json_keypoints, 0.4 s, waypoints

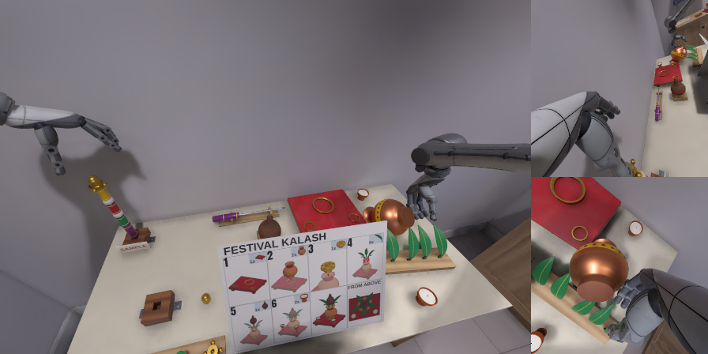R 528 -573 859, -72 -10 -69, 69 1 -72, 37, tips 14 24 134, 25 77 135, 6 78 135, -11 79 132. L 580 393 1111, 0 -10 -99, -72 69 -7, 104, tips 9 10 133, 25 -112 135, 6 -113 135, -11 -113 131. Base. Head -4 41. Camera 139 -7 1400, 76 -6 -65, -8 -100 0
{"right": {"points": [614.4, -560.3, 941.0, 508.3, -573.0, 879.4, 547.8, -572.6, 837.9], "thumb": [14.2, 24.1, 134.4], "index": [24.6, 77.5, 135.2], "middle": [6.3, 77.9, 135.1], "ring": [-10.9, 78.6, 131.5]}, "left": {"points": [580.0, 405.4, 1230.5, 534.8, 435.4, 1106.9, 624.2, 350.3, 1115.5], "thumb": [8.8, 9.9, 133.1], "index": [24.9, -112.5, 134.8], "middle": [6.5, -112.6, 135.3], "ring": [-11.3, -113.2, 131.3]}, "base": [0.0, 0.0, 0.000], "head": [-0.077, 0.707]}

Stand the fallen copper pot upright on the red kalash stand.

{"right": {"points": [606.1, -559.5, 896.2, 501.9, -572.5, 832.5, 538.2, -571.7, 794.5], "thumb": [14.7, 28.6, 134.4], "index": [24.8, 74.6, 135.4], "middle": [6.3, 74.9, 135.1], "ring": [-10.9, 75.1, 131.5]}, "left": {"points": [580.5, 405.0, 1230.4, 535.2, 434.9, 1106.8, 624.6, 349.9, 1115.4]}, "base": [0.0, 0.3, 0.000]}
